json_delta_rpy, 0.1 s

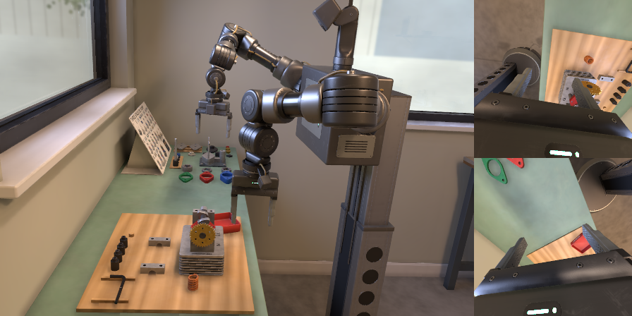R 446 -219 1145, 0 0 -100, -92 39 0, 110. L 388 391 1078, 0 0 -100, 99 -16 0, 80. Base. Camera 572 1315 1533, -14 -94 -30, -99 13 6

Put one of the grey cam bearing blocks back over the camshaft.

{"base": {"forward": 0.0, "left": 0.0, "turn_left": -3.3}}
